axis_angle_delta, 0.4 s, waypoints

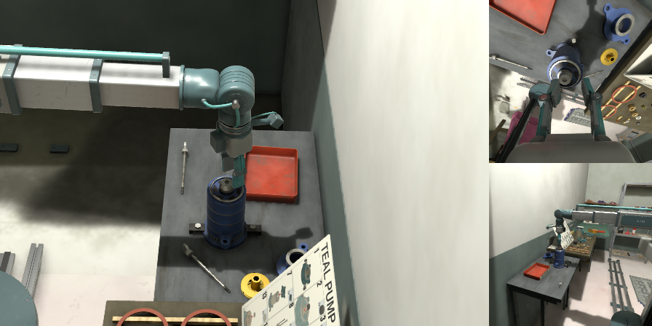R 768 -12 176, 0 -2 -100, 45 -89 2, 39. Base. Camera 745 -977 1252, 3 68 -73, 100 0 4

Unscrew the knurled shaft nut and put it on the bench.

position: -1.0 0.7 -0.9; rotation: 0.09 -0.01 -1.00 17.6
